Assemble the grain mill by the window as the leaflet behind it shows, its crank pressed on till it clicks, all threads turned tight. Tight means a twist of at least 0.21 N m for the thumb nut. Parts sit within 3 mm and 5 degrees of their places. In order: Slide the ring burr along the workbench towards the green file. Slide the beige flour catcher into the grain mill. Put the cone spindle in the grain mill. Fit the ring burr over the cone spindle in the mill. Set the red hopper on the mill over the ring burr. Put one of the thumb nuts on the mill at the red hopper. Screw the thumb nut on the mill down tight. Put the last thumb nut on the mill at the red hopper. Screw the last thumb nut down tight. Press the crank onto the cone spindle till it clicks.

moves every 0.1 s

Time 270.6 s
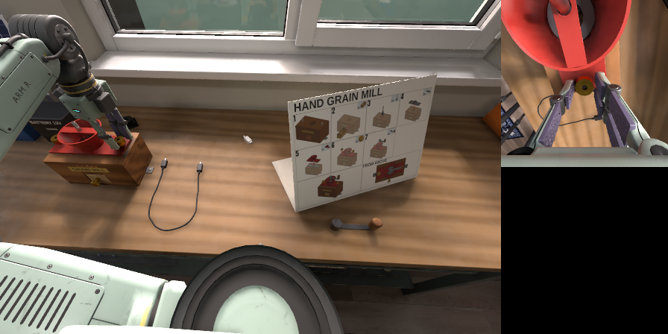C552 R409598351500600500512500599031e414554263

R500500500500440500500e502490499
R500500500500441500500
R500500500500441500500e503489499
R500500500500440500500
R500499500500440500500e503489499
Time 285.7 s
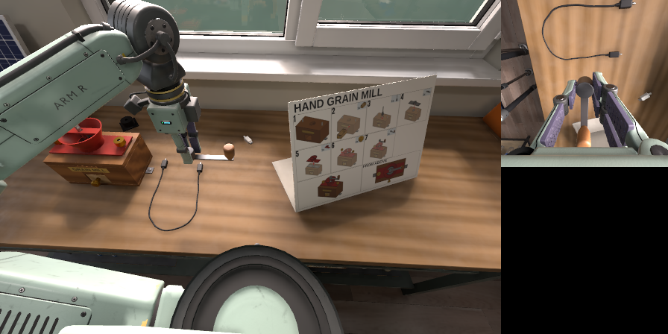C552 R461587331501600499503501600024e415547256

R450489515e500499493
R450490515e499503498
R449490515e500500501
R450490515e504488500
R448490516e505486503
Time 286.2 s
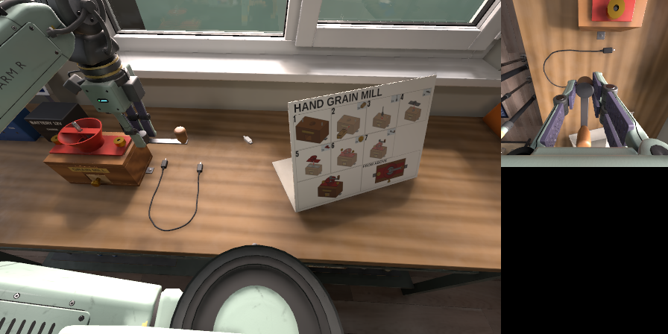C552 R433582339501600499503501600024e416545254

R449489515e504491509
R449490515e502498514
R449490516500499501500e503498518
R449490517e504498524
R450489517e506497527
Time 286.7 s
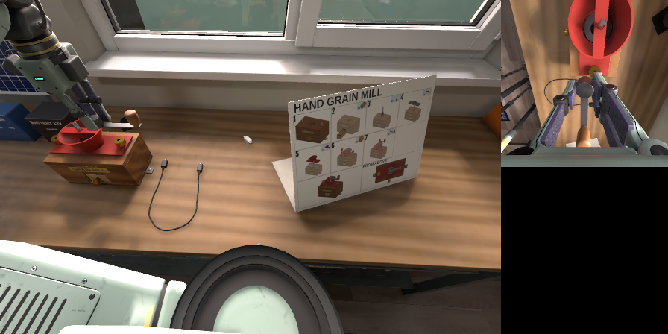C552 R405576347501600499503501600024e417543263

R454491515e506499528
R463497512e505501524
R473505510e504503518
R486511506
R496513504
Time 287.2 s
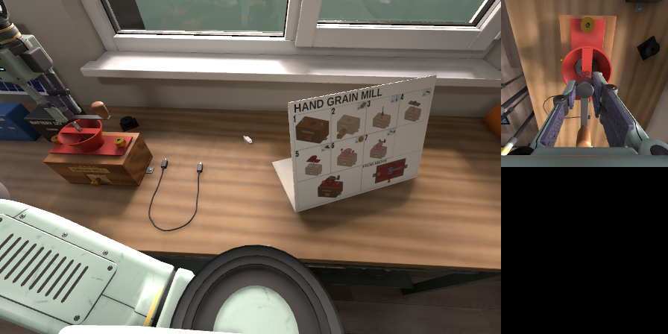C552 R387576352500600499503501600024e419544273

R500509502
hold
hold
hold
R500501500
R500503500
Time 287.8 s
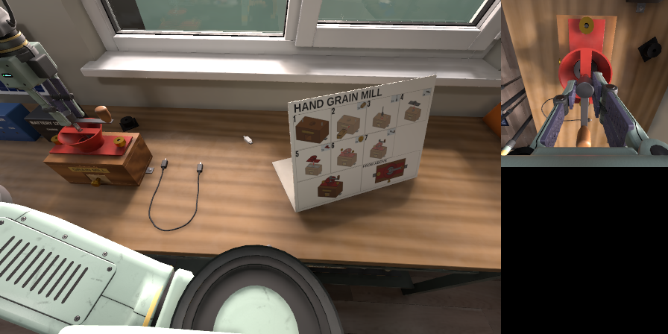C552 R387579352500600499503501600024e419545273

R500505500
R500506500
R500505500
R501505500
R501505500
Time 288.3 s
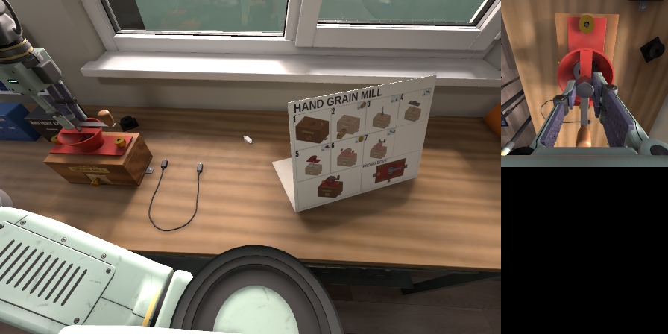C552 R387581352500600499503501600024e418547272

R500505500
R499505500
R500505500
R500503500
hold
hold
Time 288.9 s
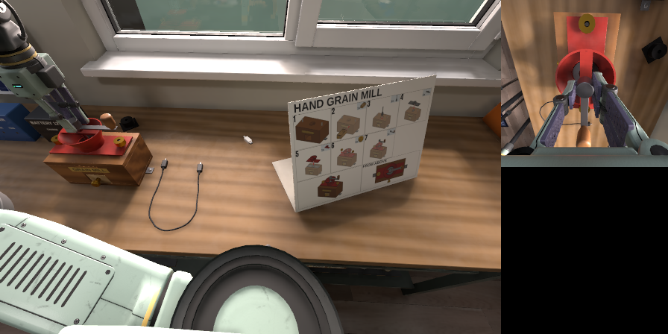C552 R387584352500600499503501600024e417548272

R500502500
R500504500
R500506500
R500509501
R500511501
R500513500
R500515500
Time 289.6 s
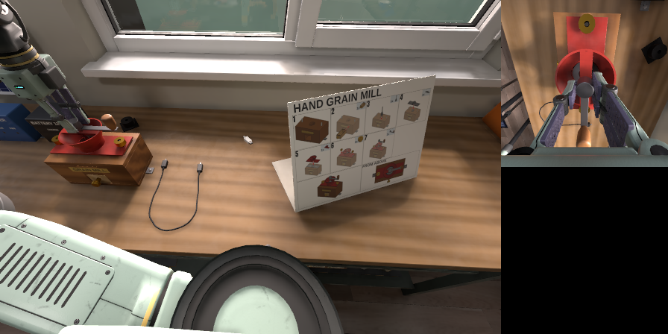C552 R387584353499600500503500600024e417549272

R500517500
R500518501
R499502502500500500500
R500499501500500499500
hold
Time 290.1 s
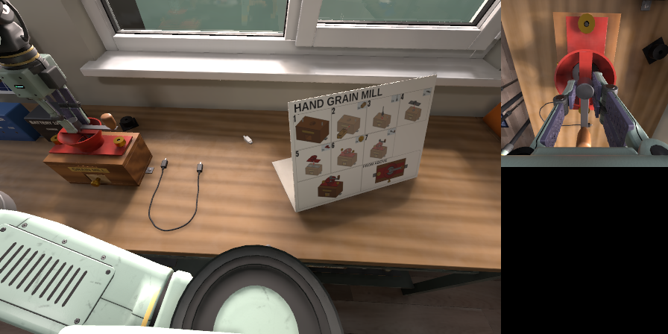C552 R387585352499600498502502600024e417549272

hold
hold
hold
R500499500500500500516
R500498500
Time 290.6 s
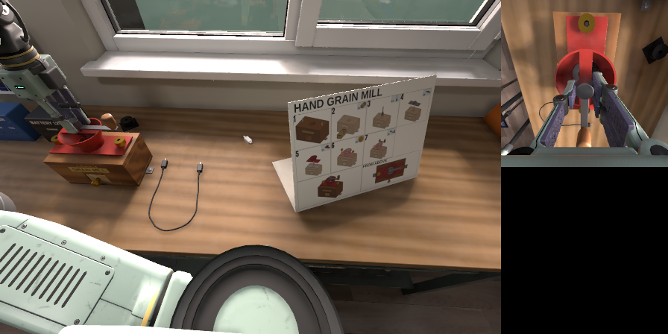C552 R387584352499600499503501600026e417549272

hold
hold
R500500500500500499500
R500495500
R500488500500500500500
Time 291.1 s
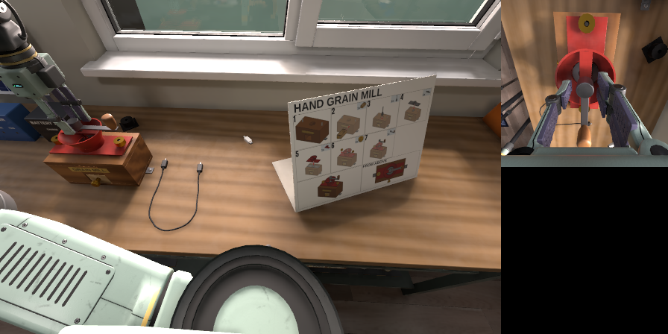C552 R387583352500600499503501600040e417549272

R501478496
R500471491500500500530
R499473478e501485483
R498484464e496490465
R496490453501500500500e493495453
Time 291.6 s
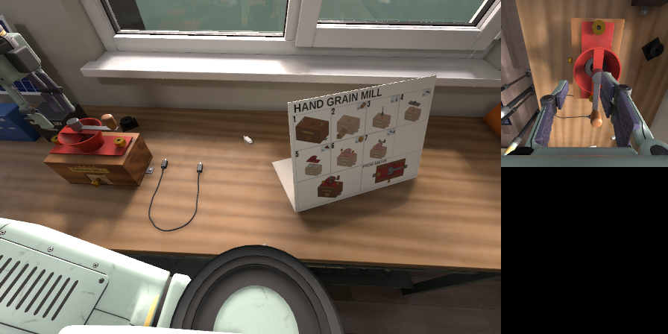C552 R387572343499600499503501600054e418543265

R496493450e494499451
R498495459e497500462
R499497473
R499499486
hold
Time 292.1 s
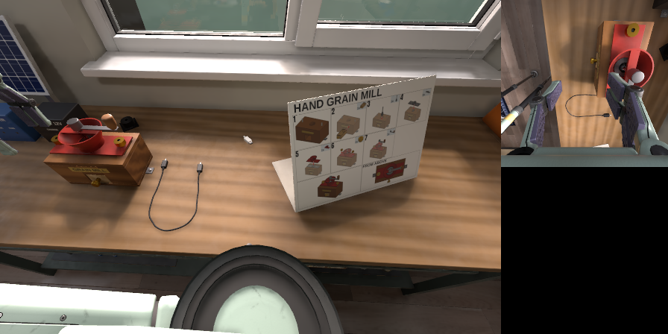C552 R386569325499600500503500600070e416543248

hold
hold
hold
hold
hold
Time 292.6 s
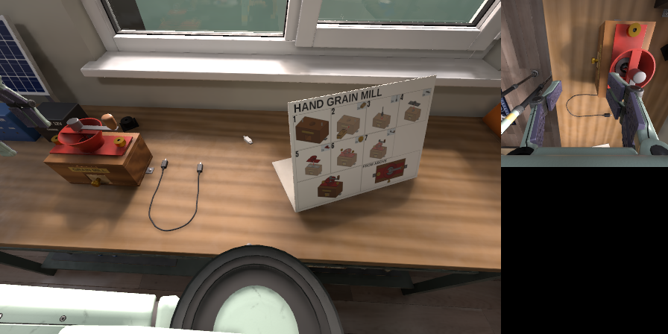C552 R386569325500600500503500600070e416543248

hold
hold
hold
hold
hold
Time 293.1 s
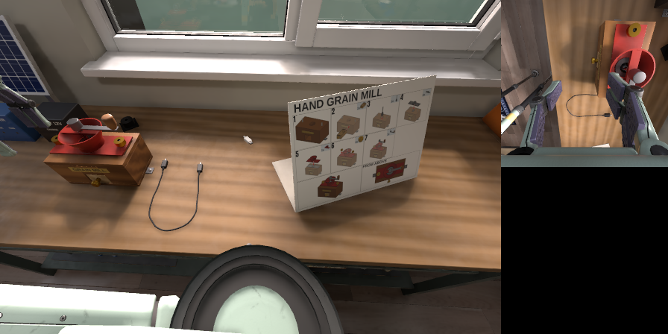C552 R386569325500600500503500600070e416543248

done
